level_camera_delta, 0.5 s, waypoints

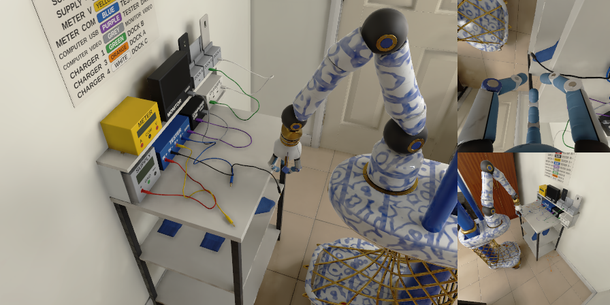R 146 882 891, -5 98 20, -76 -17 63, 25, tips 0 -21 147, 18 11 147, -18 10 147. Base. Camera 1749, -3 67 74, 100 4 0

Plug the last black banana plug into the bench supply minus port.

R496585503500463503501t500500500i500500500m499501500 B500500500
